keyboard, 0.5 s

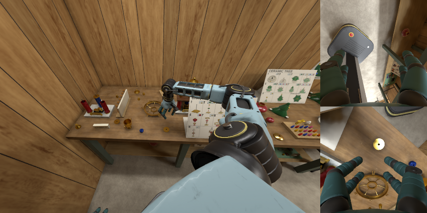R 49 549 478, 0 100 0, -84 0 -55, 42, tips 19 -29 131, 19 29 131, -19 29 131, -19 -29 131. L -254 665 -56, 21 92 33, 4 -34 94, 112, tips 19 66 131, 19 -66 131, -19 -66 131, -19 66 131. Base. Head -42 45. Camera 1458, 0 71 71, 100 0 0

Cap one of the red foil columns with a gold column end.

R> a1 f75 s27 q7
